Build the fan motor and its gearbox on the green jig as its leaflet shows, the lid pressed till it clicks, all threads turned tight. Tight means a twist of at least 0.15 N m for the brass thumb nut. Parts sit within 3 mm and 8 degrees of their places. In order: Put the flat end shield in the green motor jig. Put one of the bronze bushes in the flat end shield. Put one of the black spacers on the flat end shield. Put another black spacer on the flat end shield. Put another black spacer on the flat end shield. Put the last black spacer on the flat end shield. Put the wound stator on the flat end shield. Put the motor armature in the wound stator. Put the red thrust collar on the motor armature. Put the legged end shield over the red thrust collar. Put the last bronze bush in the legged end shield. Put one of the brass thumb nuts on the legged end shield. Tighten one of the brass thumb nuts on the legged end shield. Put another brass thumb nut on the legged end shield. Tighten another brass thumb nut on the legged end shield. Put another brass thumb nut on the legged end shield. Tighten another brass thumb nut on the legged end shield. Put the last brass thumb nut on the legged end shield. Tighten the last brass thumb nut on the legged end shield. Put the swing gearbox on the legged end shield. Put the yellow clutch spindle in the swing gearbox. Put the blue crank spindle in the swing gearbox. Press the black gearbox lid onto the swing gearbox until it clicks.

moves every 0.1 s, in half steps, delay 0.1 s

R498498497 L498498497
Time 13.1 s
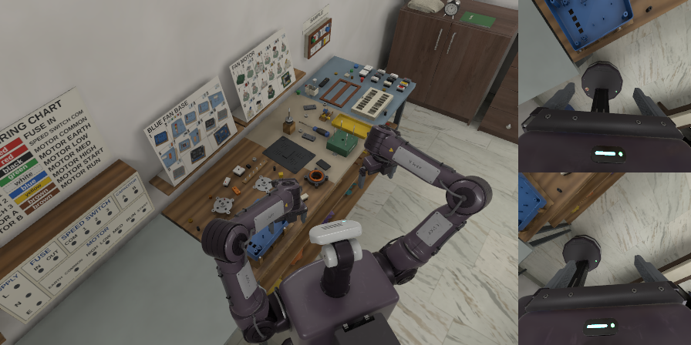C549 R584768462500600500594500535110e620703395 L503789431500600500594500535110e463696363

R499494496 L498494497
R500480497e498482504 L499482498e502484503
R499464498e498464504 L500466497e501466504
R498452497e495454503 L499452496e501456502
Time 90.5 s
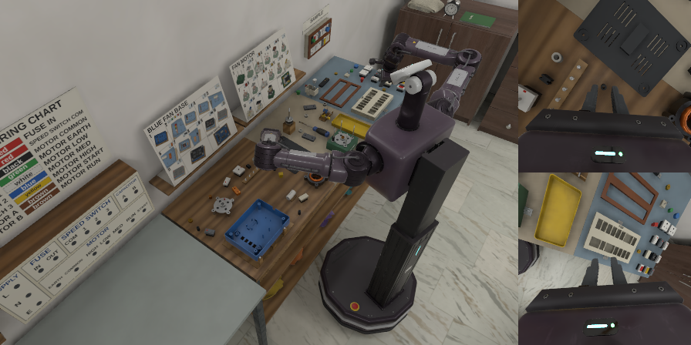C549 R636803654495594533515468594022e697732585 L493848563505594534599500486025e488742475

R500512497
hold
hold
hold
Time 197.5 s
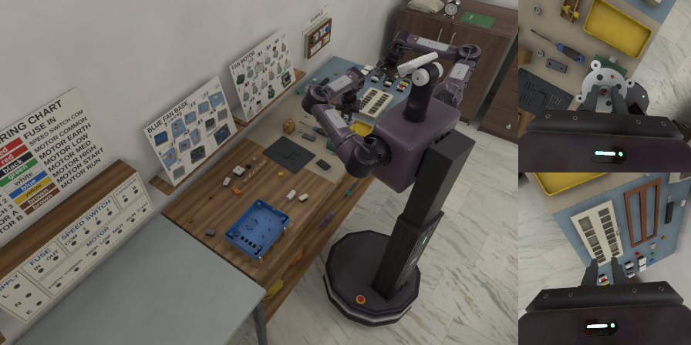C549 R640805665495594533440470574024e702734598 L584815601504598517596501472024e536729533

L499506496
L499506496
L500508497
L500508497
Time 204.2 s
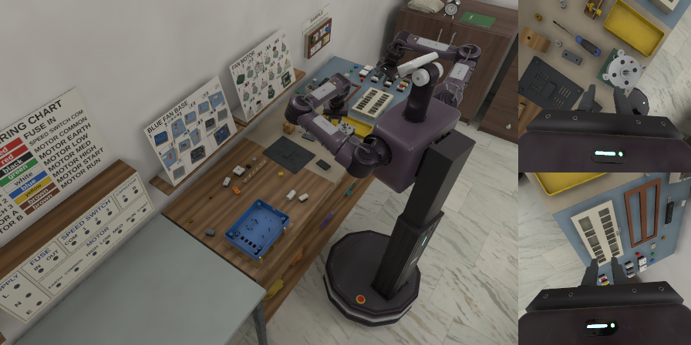C549 R640805665495594533440470574024e702734598 L563812592505596527599499484034e513730514

L404518451504474499500e449516428
L401518450506472501500e455516426
L401518450506470501500e461514425
L400518449506470501500e469518429
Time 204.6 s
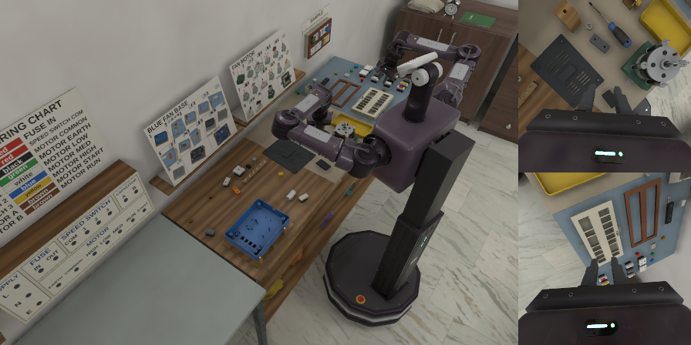C549 R640805665495594533440470575024e702734597 L541816582499595532600499504034e502733497

L398518450506470501500e473516424
L400520449504472502500e479516429
L401518450504472502500e484518433
L401518450504470502500e489514432
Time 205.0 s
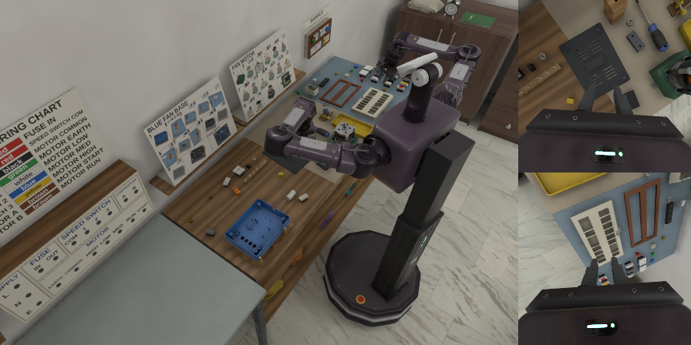C549 R640805665495594533440470574024e702734597 L519821571491594534597499526034e497736480

L400518449507470503500e493514439
L398516450507470503500
L400518449504472502500
L400520449504472502500
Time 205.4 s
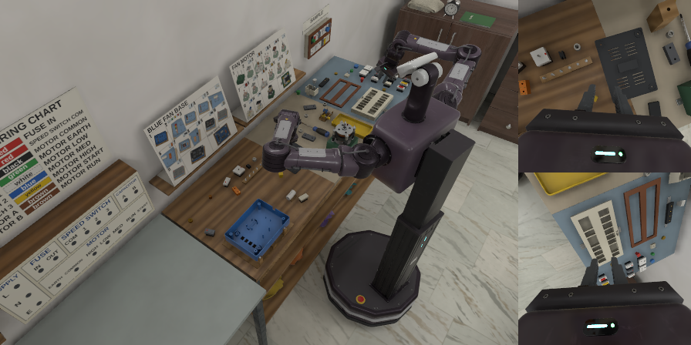C549 R640805665495594533440470574024e702734597 L499824563483592535589499545034e496739468

L400518449505470504500
L400516449503470505500e505510465
L401518447503472505500e503506476
L400516449505472504500e502508479
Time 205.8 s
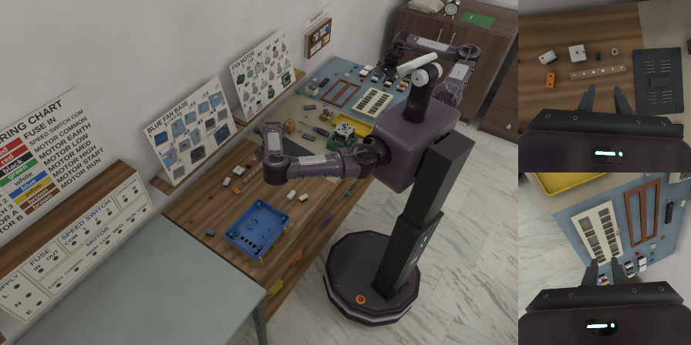C549 R640805665495594533440470574024e702734598 L474829551473591532576499565034e496743456

L400516449503470505500e504510485
L401518447503470505500e501508494
L401518447503470505500e500508500
L401516447503472505500e499508506
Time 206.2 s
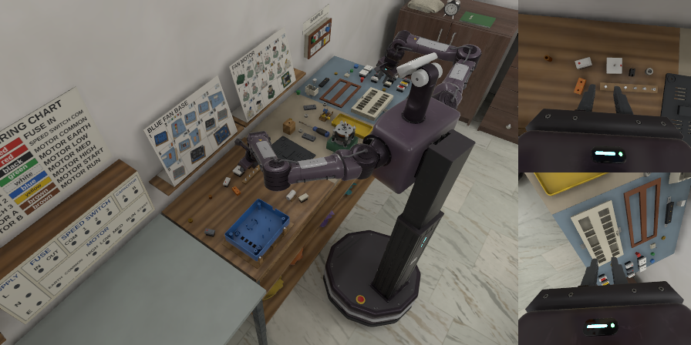C549 R640805665495594533440470574024e702734598 L452834540463589528559499581034e497744453

L402518449503476505500e498510511
L402518449501480504500e497514520
L405516450501482504500e494512526
L412516452502488503500e495510531
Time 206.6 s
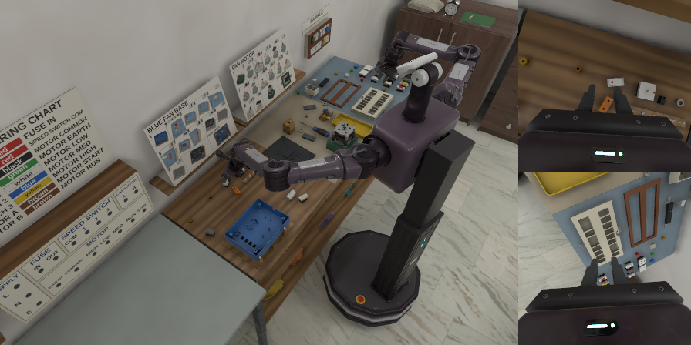C549 R640805665495594534440470574024e702734598 L429838529457587522544500590034e496747456

L424518458501492502500
L446526469
L467530482
L487528492
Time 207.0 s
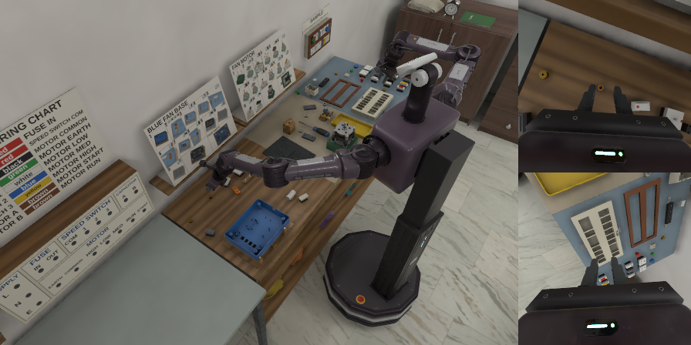C549 R639805664495594534440470574024e702734597 L414844522455587520539499592034e496750462

L500520497
L504508499
hold
hold
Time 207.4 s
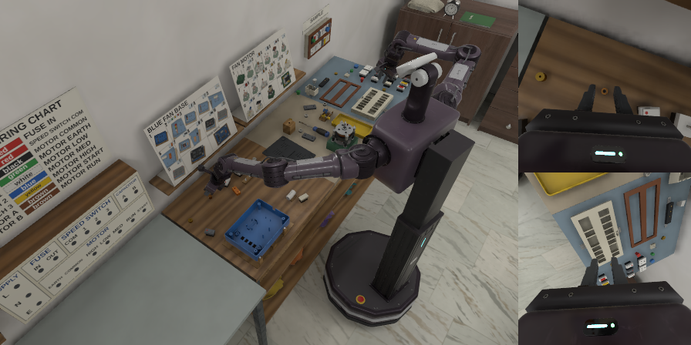C549 R640805665495594534440470574024e702734597 L413847522455587520539499592034e496752463

hold
hold
hold
L503498500
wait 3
L501512502501498502492
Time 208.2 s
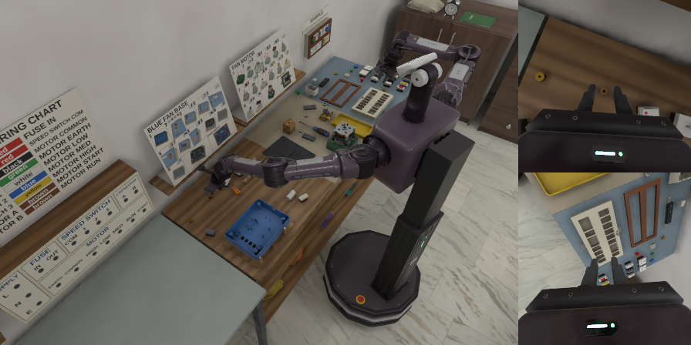C549 R640805665495594534440470574024e702734597 L413847522455587520539499592034e496752463

L500526503500498503500
L500536503
L501538502
L502534499
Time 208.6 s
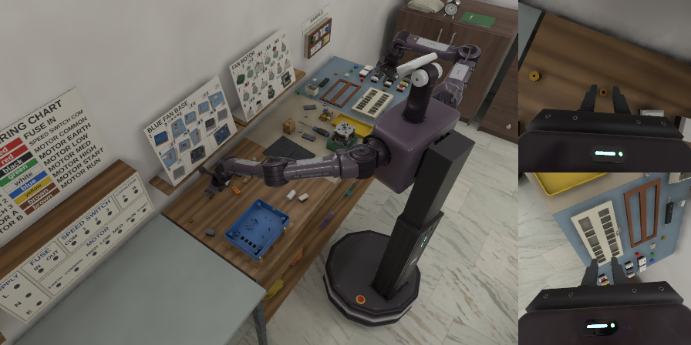C549 R640805665495594534440470574024e702734597 L413854523454586519538500592026e496756467

L502522499
L502510499
hold
L503498498
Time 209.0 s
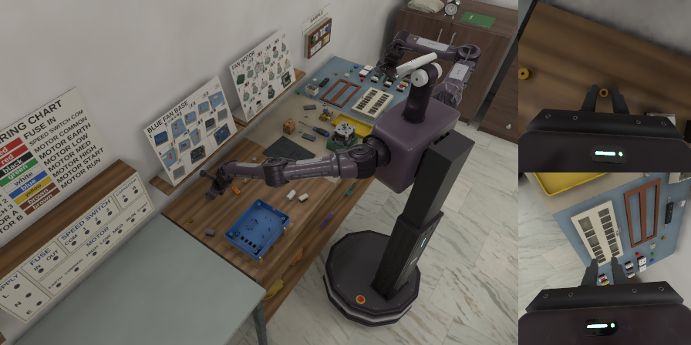C549 R640805664495594534440470574024e702734597 L413858523454586519539500592026e496759469

hold
L502498499500500500474
L502498499
hold
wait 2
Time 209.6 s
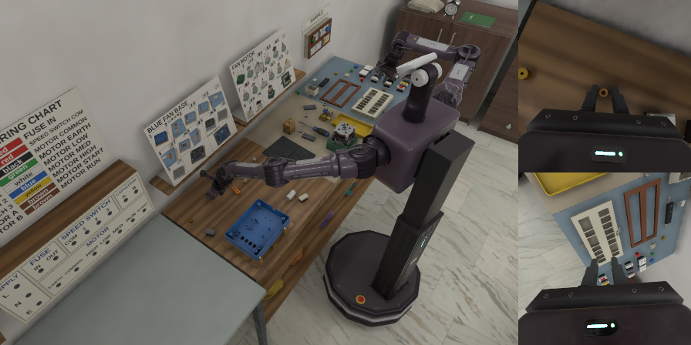C549 R640805665495594534440470574024e702734597 L413858523454586519539500592024e496759469

hold
L503494498
L503482498
L504466499
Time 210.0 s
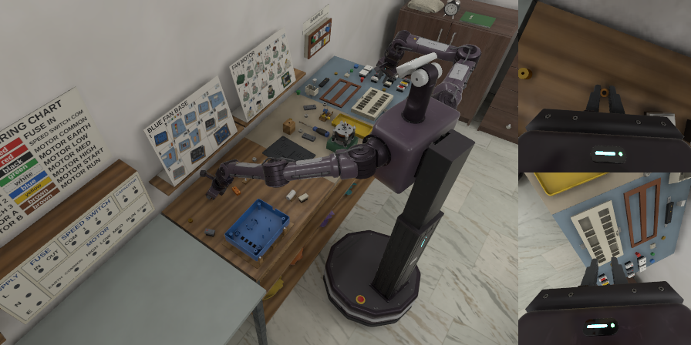C549 R639805665495594534440470574024e702734597 L413857522454586519539500592015e496758468

L515442507
L531426512500502500500e498454470
L557432526500506500500
L583450537500512500500
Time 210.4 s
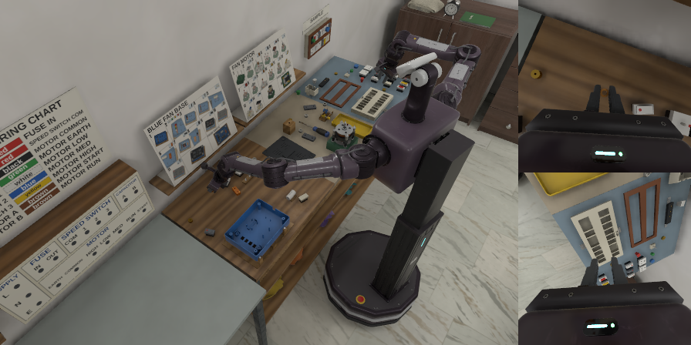C549 R639805664495594534440470574024e702734597 L420843526454586521541500591015e496749460

L597464547500516500500
L599472550499520498500
L599474550499526498500e502486489
L599476550500530500500e501486492
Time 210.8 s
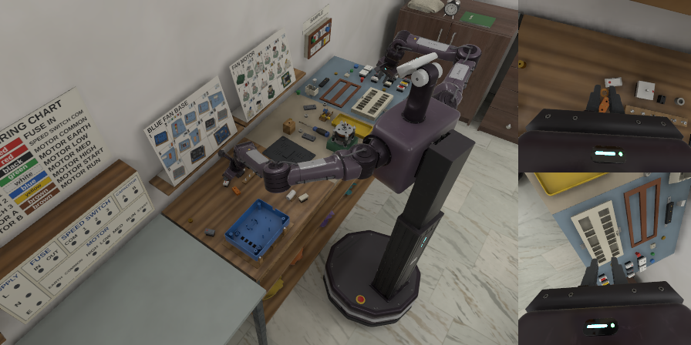C549 R640805665495594533440470575024e702734598 L441837536458586527554500584015e497746453

L601474549500532500500e503490493
L602476547500532500500e499496498
L601474549502532499500e497490507
L601476549502532499500
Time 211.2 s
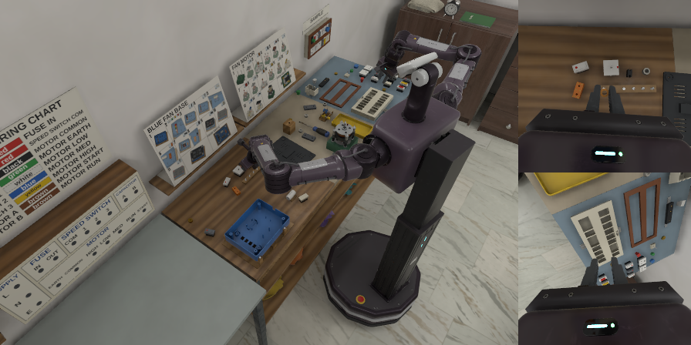C549 R640805665495594534440470574024e702734598 L461832545464586535571501571015e497745451

L601474549500532500500
L601474549500532500500
L601474549499532498500
L600474547499532498500e493486542
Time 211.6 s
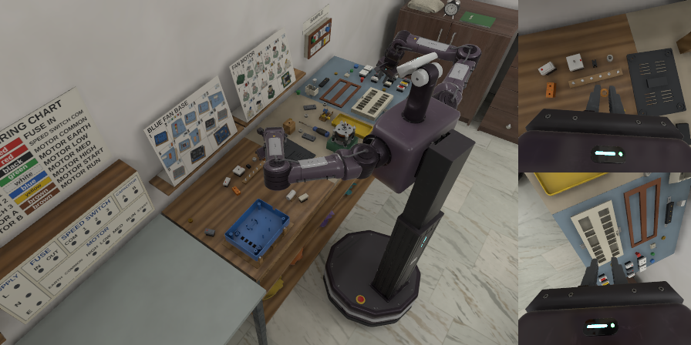C549 R640805665495594533440470575024e702734598 L486826557475586544587500549015e496742455

L601474546500532500500e494486543
L601474546502532499500e495488545
L601474546502532499500e497486551
L601474546500532500500e499484557
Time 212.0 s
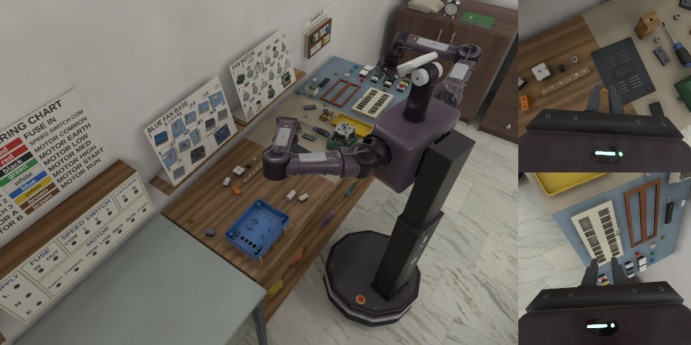C549 R640805665495594534440470574024e702734598 L508820568486586549596500526015e496739465

L601476546500532500500e502484565
L601474546500532500500e504486568
L601472546502532499500e508488570
L600474544502532499500e513484570
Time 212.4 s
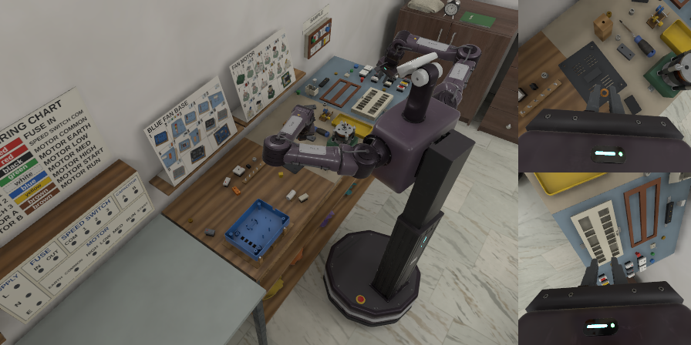C549 R640805665495594534440470574024e702734598 L531815578499586550600500502015e497736479

L600474544502532499500e518484573
L602474543500532500500e522486575
L600472544500530500500e526484575
L599474543500528500500e533486577
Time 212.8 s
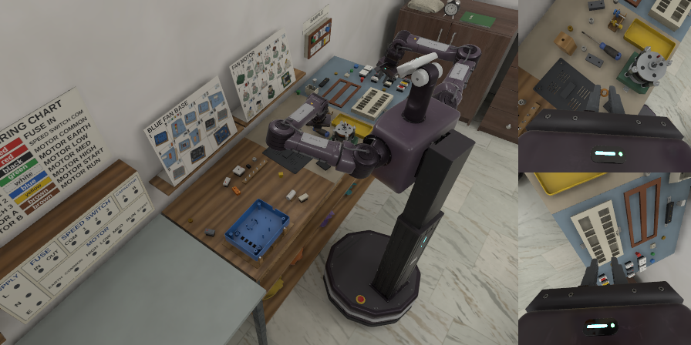C549 R640805665495594533440470575024e702734597 L553810588511586549598500478015e502732495

L599474543502524499500e536490575
L598474541502520499500e543488575
L589476540500514500500e548488571
L582480535500508500500e548492564
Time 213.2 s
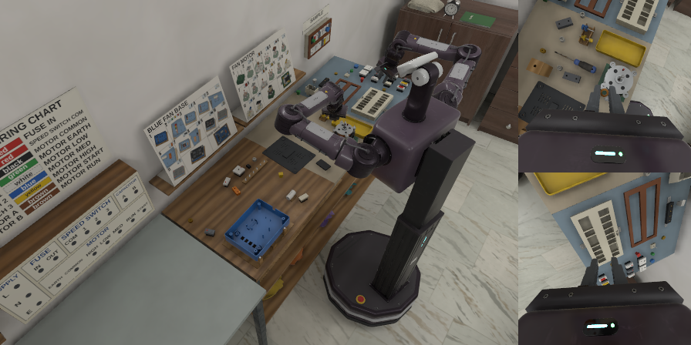C549 R640805665495594533440470575024e702734598 L574804597518586547593500464015e512729511

L563496526502504499500e540500550
L540512515502502499500
L519520506
L504520499
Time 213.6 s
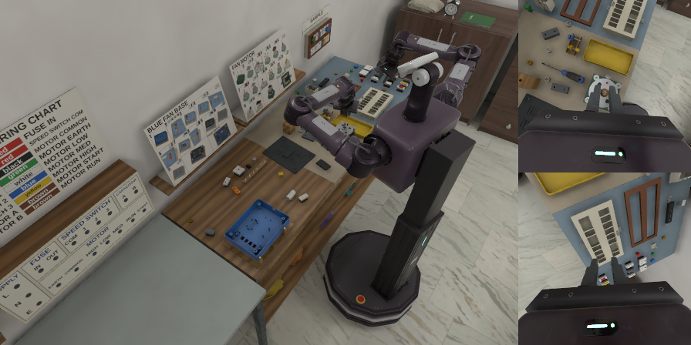C549 R640805665495594533440470575024e702734598 L585806602519586547592500462015e518730519

L498512497
L499504496
hold
hold
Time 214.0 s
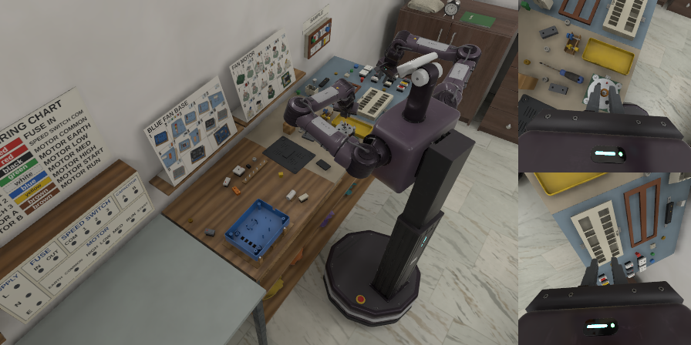C549 R640805665495594533440470574024e702734598 L584808602519586547592500462015e518731519

hold
hold
L498498497
L497498495
hold
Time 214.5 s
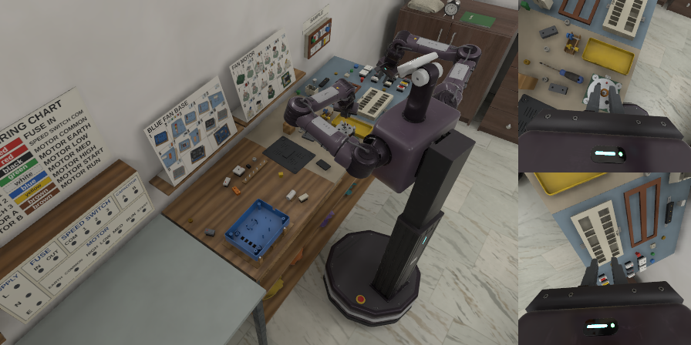C549 R640805665495594533440470575024e702734598 L584808602519586547592500462015e518731519

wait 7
L499500498
L499506498
L499510496
L499510496
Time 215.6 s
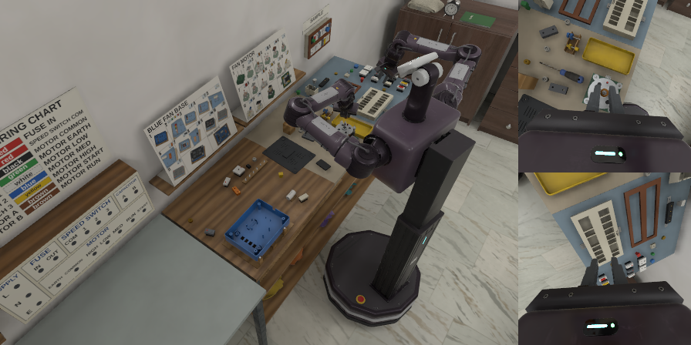C549 R640805665495594533440470575024e702734598 L584809602519586547592500462015e518732519

L500508497
L500508497
L500510497
L498510497
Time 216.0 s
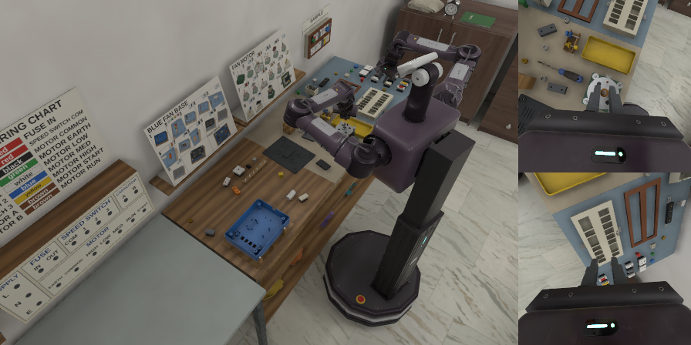C549 R640805665495594533440470574024e702734598 L584811602519586547592500462015e518733520

L498510497
L499510496
L500508497
L500506497
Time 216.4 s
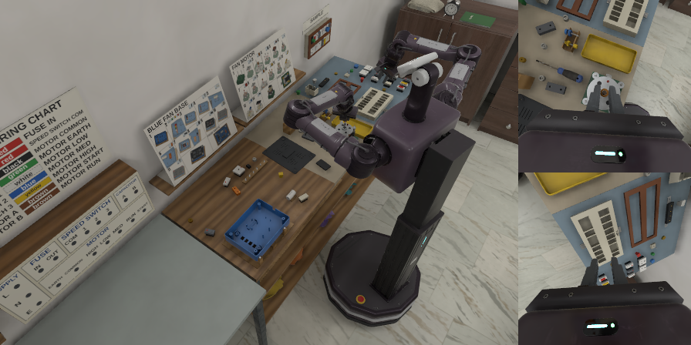C549 R640805665495594533440470575024e702734598 L584814602520586547592500462015e517734520

L500508497
L500510497
L500510497
L499508496
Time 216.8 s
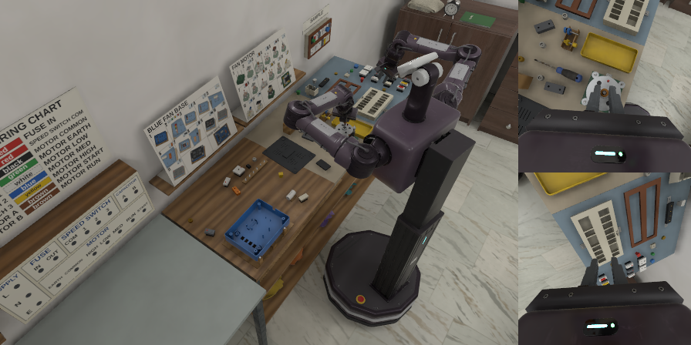C549 R640805665495594533440470575024e702734598 L584816602519586547592500462015e518736520

L499508496504500499500
L498508494508500497500
L498508494508500497500
L497508495
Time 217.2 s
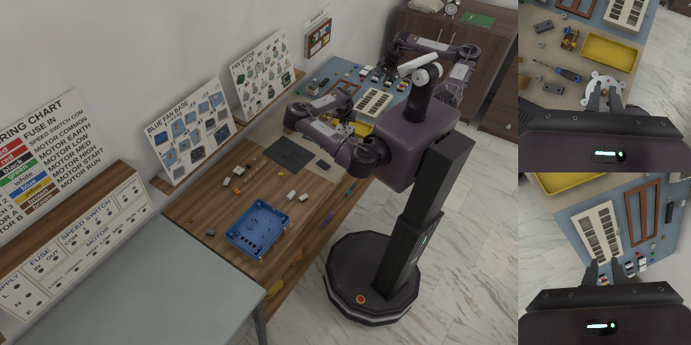C549 R640805665495594533440470575024e702734598 L584818601521584550592500462015e516738519

L499510496
L500510497e503504505
L500510497498500501500e509498509
L500510497497500502500
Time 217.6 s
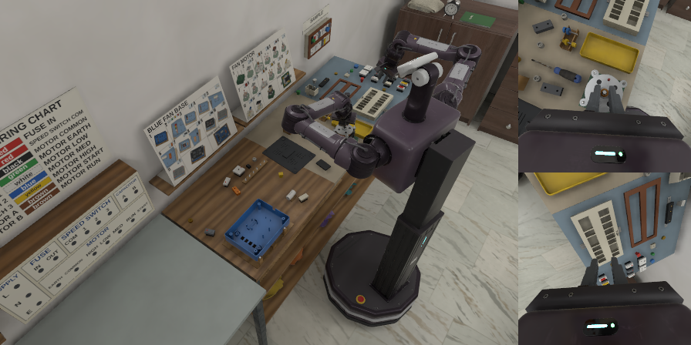C549 R640805665495594533440470574024e702734598 L584821601521584550592500462015e516739519

L500510497494500502500
L502508499494500502500
L500510497
L500510497
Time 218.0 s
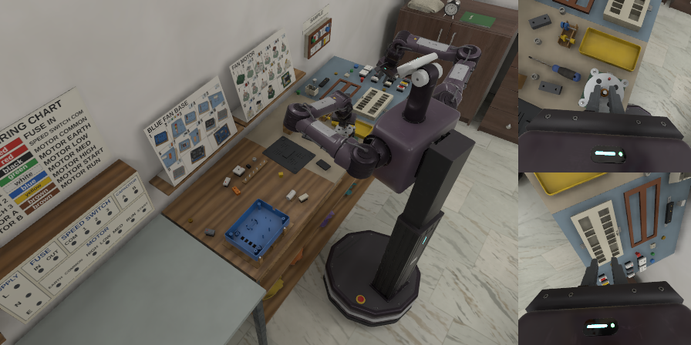C549 R640805665495594533440470575024e702734597 L584823602519586547592500462015e518739521

L499510498500500500500
L500508497
L499506496
hold
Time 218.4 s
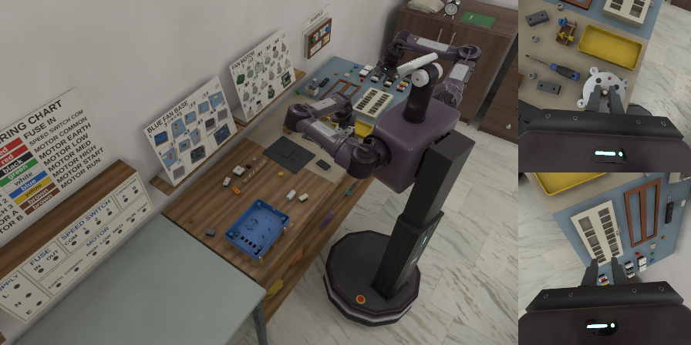C549 R640805665495594533440470574024e702734598 L584826602519586547592500462015e518740521

hold
L500500497500500500515
hold
hold
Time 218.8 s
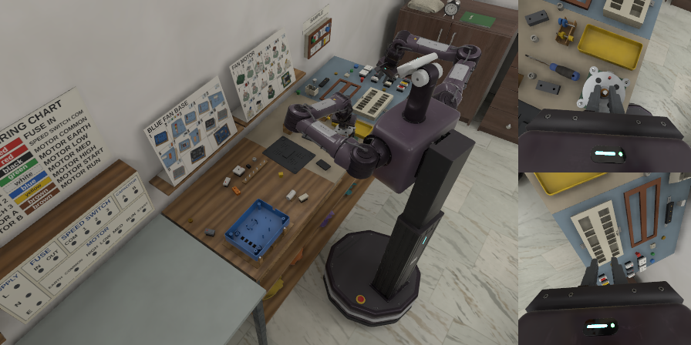C549 R640805665495594533440470574024e702734598 L584826601519586547592500462015e518741521

hold
hold
hold
L498492497
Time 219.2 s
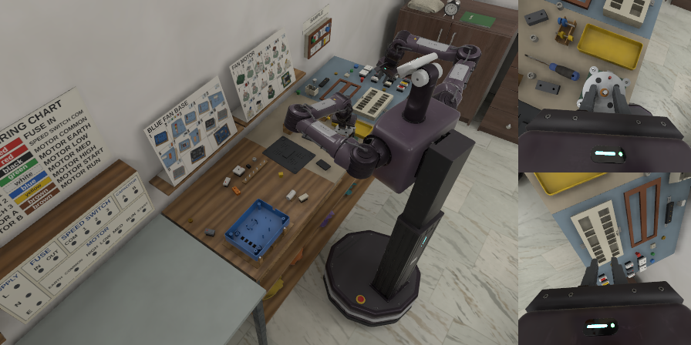C549 R640805665495594533440470575024e702734598 L584826601519586547592500462030e518741521

L498480497
L495464496
L484444492500496500500
L464438481500490500500e481466474
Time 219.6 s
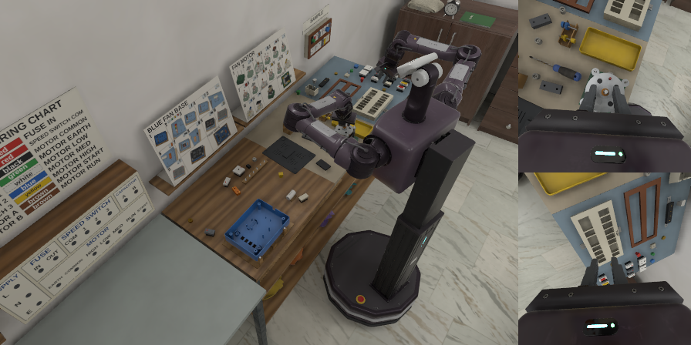C549 R640805665495594533440470575024e702734597 L583821601519586547593500462030e517739521

L436458469500478500500e471470459
L413486461500468500500
L403504456500464500500
L401510457500464500500
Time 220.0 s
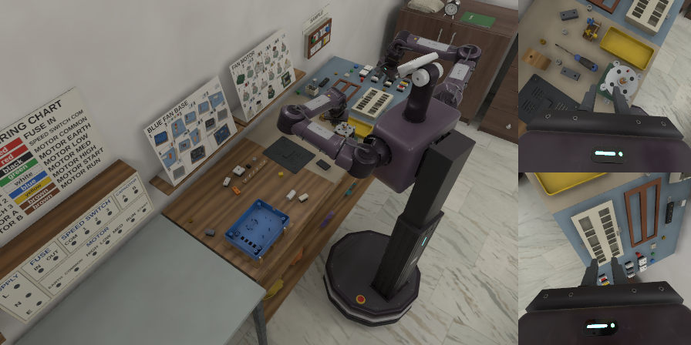C549 R640805665495594533440470575024e702734598 L565814594508586550599500483030e508734508

L403512456500464500500e469504446
L405512457500464500500e473498445
L409510459500466500500
L415510460500470500500
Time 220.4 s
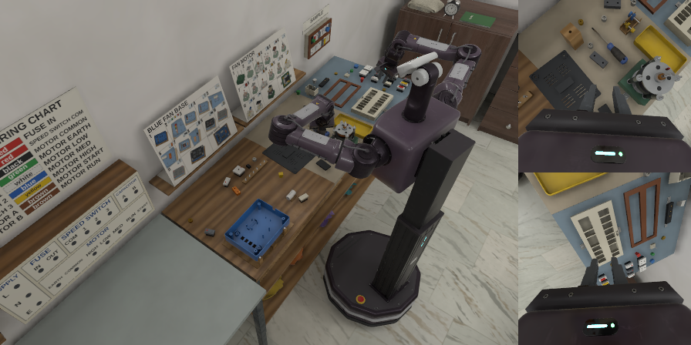C549 R640805665495594533440470575024e702734598 L544817586495586551599500510030e502735495

L427508466500478500500
L443506472500488500500
L461504479498494501500
L475502486
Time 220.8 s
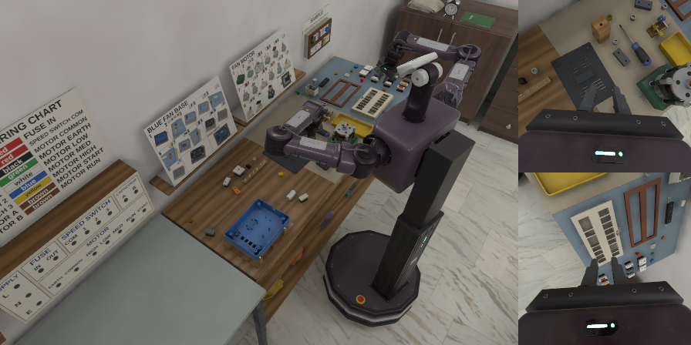C549 R640805665495594533440470574024e702734598 L532818580490586550598500521030e499736487

hold
hold
hold
hold
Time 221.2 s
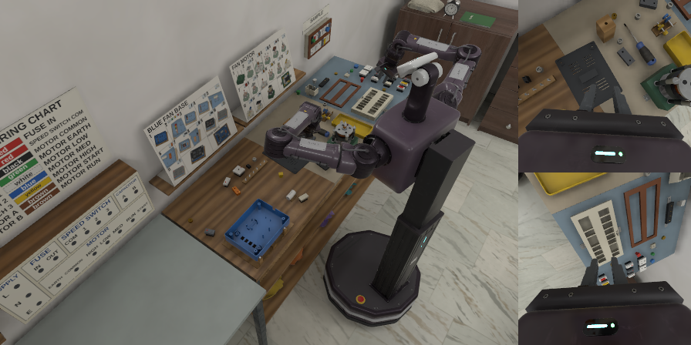C549 R640805665495594533440470575024e702734598 L530819580489586549598500522030e498737485

B500501500
B498508500
B495520499
B491533499
B488544499
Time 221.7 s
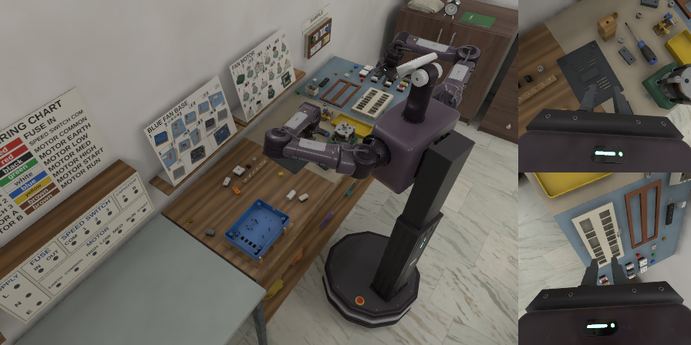C549 R638806663495594533441471575024e700734594 L528819578489587549598501522030e495737482

B487552498
B486557498
B484559498
B484560498
